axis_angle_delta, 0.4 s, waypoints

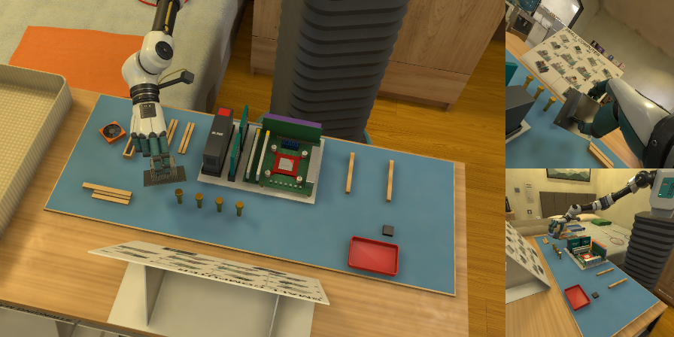R 526 -563 120, 58 4 -82, 81 5 58, 50, tips 15 13 124, 24 79 125, 6 79 125, -10 43 56, -22 42 51. Base. Camera 1211 -505 1113, -54 12 -83, 15 99 5

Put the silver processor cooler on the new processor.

position: 3.3 10.1 6.1; rotation: 0.04 0.82 -0.58 16.5; gripper: 3.6; thumb: 0.1 2.4 -0.4; index: -0.1 -1.1 -0.2; middle: 0.0 -1.2 -0.3; ring: 0.0 0.0 0.0; little: 0.0 0.0 0.0
base: 0.0 0.0 0.0
